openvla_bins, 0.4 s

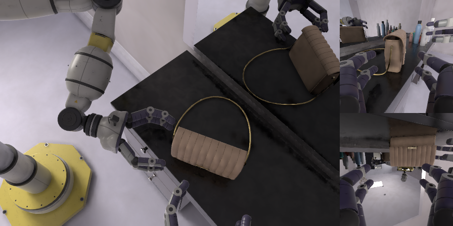R 122 278 808, 49 -68 55, -87 -44 22, 169, tips 29 -98 235, 29 97 235, -29 97 235, -29 -97 235. L -21 109 995, 97 25 3, -21 87 -45, 137, tips 29 82 234, 29 -80 234, -29 -80 234, -29 80 234. Camera 1018, 0 -46 -89

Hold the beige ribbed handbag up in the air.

128 128 128 128 128 128 215 128 128 128 128 128 128 128 128 128 128 128 128 178 146 135 130 128 129 155 128 125 128 128 134 128 128 134 128 128 122 128
